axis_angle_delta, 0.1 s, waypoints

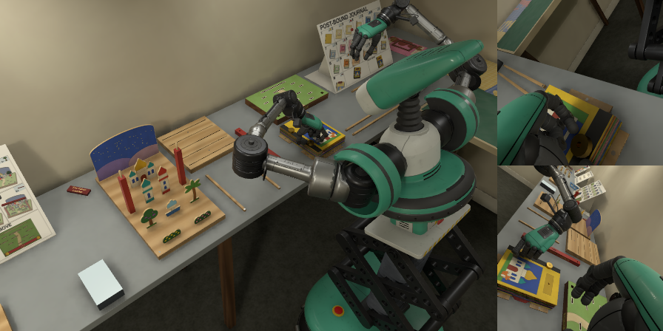R 482 -290 259, 5 25 -97, 23 94 25, 36, tips 15 22 125, 23 73 125, 6 72 125, -10 40 66, -21 39 59. L 431 5 34, 1 0 -100, 52 85 1, 20, tips 18 -22 107, 17 -70 108, 7 -44 66, -10 -42 58, -22 -41 52. Base. Camera -288 914 992, 56 -47 -68, -65 -76 0

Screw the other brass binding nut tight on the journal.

right position: 0.0 0.0 0.0; rotation: 0.01 0.55 -0.83 0.5; gripper: 3.6; thumb: 0.0 0.0 0.0; index: 0.0 0.0 0.0; middle: 0.0 0.0 0.0; ring: 0.0 0.0 -0.1; little: 0.0 0.0 -0.1
left position: 0.0 0.1 0.1; rotation: -0.01 0.00 1.00 37.4; gripper: 2.1; thumb: -0.1 -0.1 -0.1; index: 0.0 -0.1 0.0; middle: 0.0 0.0 0.8; ring: 0.0 0.2 0.5; little: 0.1 0.3 0.5
base: 0.0 0.0 0.0
